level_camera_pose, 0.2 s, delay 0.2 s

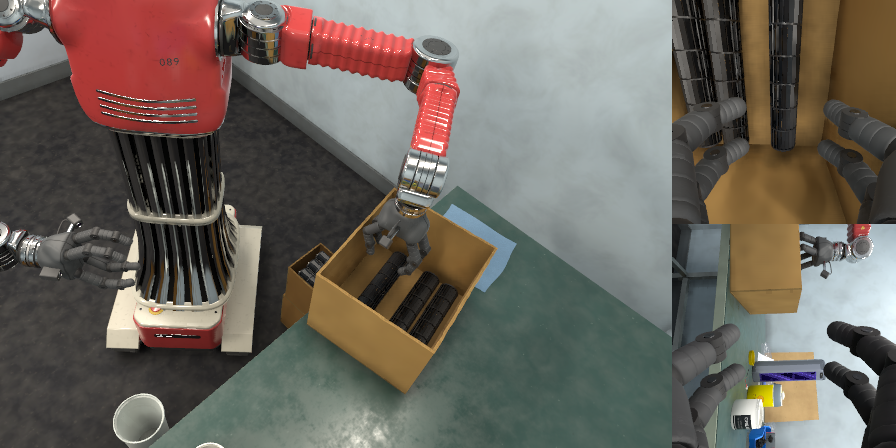R -286 808 518, 100 0 -5, 0 -100 -1, 66, tips 18 -41 146, 18 41 146, -18 41 146, -18 -41 146. L 224 794 576, 0 100 -1, -82 0 57, 58, tips 18 38 146, 18 -37 146, -18 -37 146, -18 37 146. Camera 959, 11 77 63, 99 -14 0
R428702379600500495500400499066t500500500i500500500m500500500r500500500 L556698394500600499418500557058t500500500i500500500m500500500r500500500

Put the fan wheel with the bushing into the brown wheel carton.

R429702379600500494500400499067m500501500 L555674395500600500418500557059t500501500r500501500
